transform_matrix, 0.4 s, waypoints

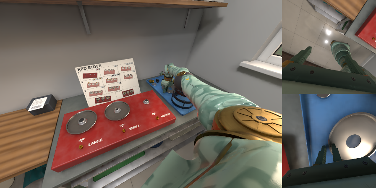R 485 -648 19, 1 -1 -100, 5 -100 1, 19. L 357 354 295, 0 0 -100, 0 -100 0, 110. Base. Head -41 40. Camera 127 -55 535, 58 -50 -64, -65 -76 0
right matrix: 0.999 0.049 0.006 0.485 0.049 -0.999 -0.005 -0.648 0.006 0.006 -1.000 0.019; gripper: 0.019
left matrix: 1.000 0.001 0.000 0.357 0.001 -1.000 0.000 0.354 0.000 0.000 -1.000 0.295; gripper: 0.110
base: 0.000 0.000 0.000
head: -0.709 0.697

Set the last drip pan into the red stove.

right matrix: 0.999 0.049 0.005 0.485 0.049 -0.999 -0.005 -0.648 0.005 0.005 -1.000 0.020; gripper: 0.000
left matrix: 1.000 0.001 0.000 0.357 0.001 -1.000 0.000 0.354 0.000 0.000 -1.000 0.294
